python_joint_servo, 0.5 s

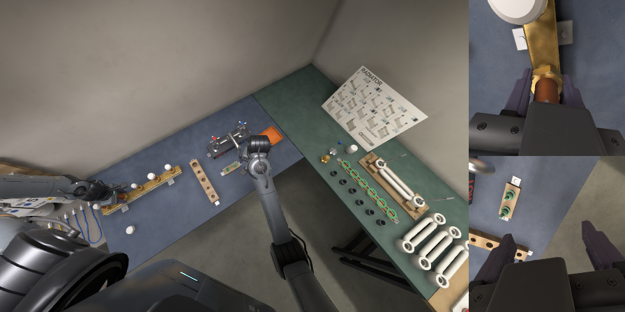R joints 19 -9 -37 84 17 -106 22, 462 33 231, 0 0 -100, 0 -100 0, 94. L joints -13 90 -67 92 -10 -3 -144, 93 600 81, 0 0 -100, 81 59 0, 40. Torso joints 638. Base. Head 22 69. Camera 212 21 945, 34 14 -93, 37 -93 0
right.servo_j([0.338, -0.164, -0.654, 1.465, 0.298, -1.843, 0.380])
right.gripper.move(0.094)
left.servo_j([-0.231, 1.564, -1.169, 1.611, -0.171, -0.049, -2.507])
left.gripper.move(0.040)
torso.move(0.638)
base.move(0.000, 0.000, 0.000)
head.move(0.382, 1.199)

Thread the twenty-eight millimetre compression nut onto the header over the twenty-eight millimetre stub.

left.servo_j([-0.231, 1.564, -1.169, 1.611, -0.171, -0.049, -2.508])
left.gripper.move(0.052)
head.move(0.384, 1.199)
